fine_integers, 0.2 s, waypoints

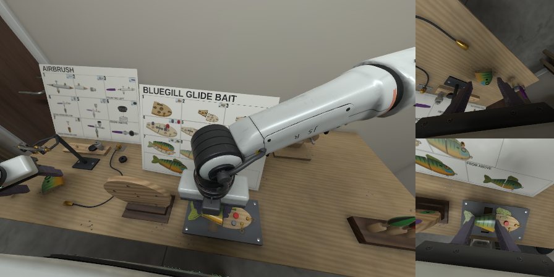R 273 12 49, 1 -1 -100, -1 -100 1, 57. L 293 556 52, 36 40 -84, -74 68 0, 73. Base. Head 7 46. Camera 150 10 459, 69 8 -72, 12 -99 0
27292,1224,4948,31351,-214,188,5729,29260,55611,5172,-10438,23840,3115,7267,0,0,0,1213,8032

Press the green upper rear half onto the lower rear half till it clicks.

27292,1224,4548,31354,-218,182,4745,29262,55612,5170,-10437,23840,3116,7267,25,0,1,1191,8039
